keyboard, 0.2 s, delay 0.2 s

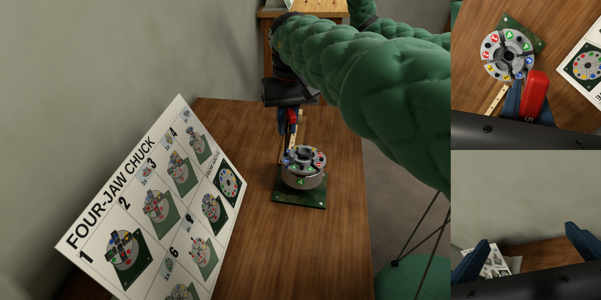R 175 108 996, -94 29 -15, -3 37 93, 110. L 109 414 601, 0 100 0, -100 0 -9, 15. Camera 1416, -5 61 79, 100 8 0

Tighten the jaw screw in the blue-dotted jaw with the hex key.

L> a1 q25 x14
